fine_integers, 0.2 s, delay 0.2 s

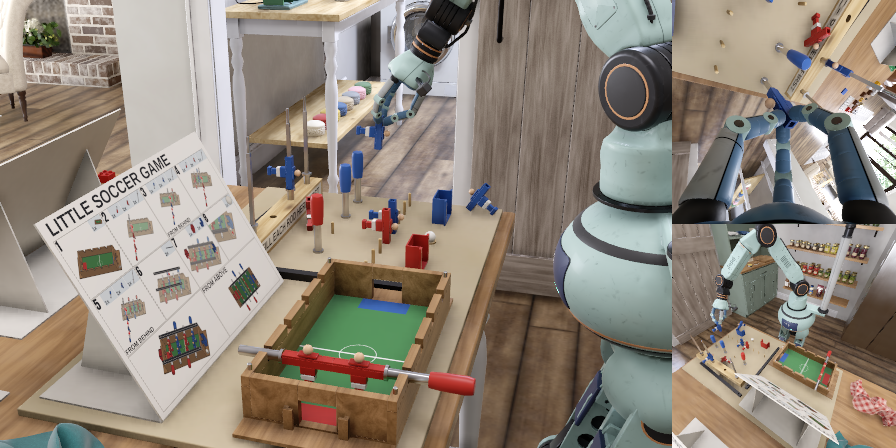R 464 -346 213, 50 3 -87, 87 -6 50, 7, tips 0 -7 145, 14 7 145, -12 5 146. Base. Camera 125 1243 661, 25 -89 -39, -96 -26 -2
46380,-34577,21274,19931,18963,5611,723,0,-655,14496,1385,716,14540,-1155,527,14575,0,0,0

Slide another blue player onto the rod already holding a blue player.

53618,-30712,28210,19913,19427,5620,0,0,-194,14264,429,314,14062,-109,131,14073,-2,8,0
